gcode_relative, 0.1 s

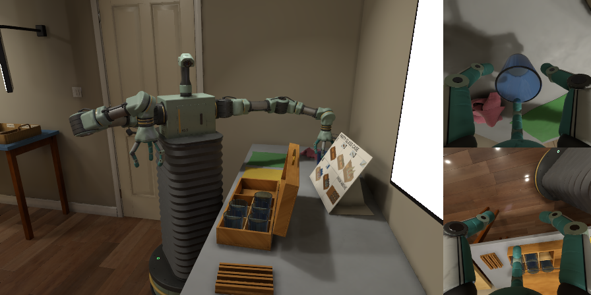R 400 -298 259, 1 0 -100, -17 99 0, 86, tips 0 -51 146, 44 25 146, -44 26 146. L 258 789 81, 0 0 -100, 63 -77 0, 90, tips 0 53 146, 46 -26 146, -46 -26 147. Base. Camera 1571 -531 670, -86 41 -29, 43 90 -1

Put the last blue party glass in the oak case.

T1 G91 G1 X0.0 Y0.0 Z0.0 A0.0 B0.0 C0.0 S86.2
T2 G91 G1 X0.0 Y0.0 Z0.0 A0.0 B0.0 C0.0 S90.3
